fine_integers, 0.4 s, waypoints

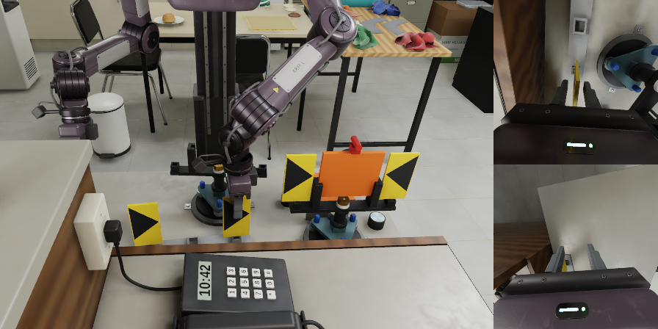R 376 -340 171, 34 0 -94, -94 1 -34, 44. L 478 42 119, 0 0 -100, -100 -9 0, 30. Base. Camera 1193 -2 764, -81 7 -58, 7 100 3
37562,-34001,17122,-20236,20342,-3572,4371,47759,4240,11910,23217,-21133,-23,2984,0,0,0

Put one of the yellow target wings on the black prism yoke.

37586,-34006,17137,-20236,20344,-3563,670,47778,4202,11925,23221,-21130,-31,0,20,-8,-2
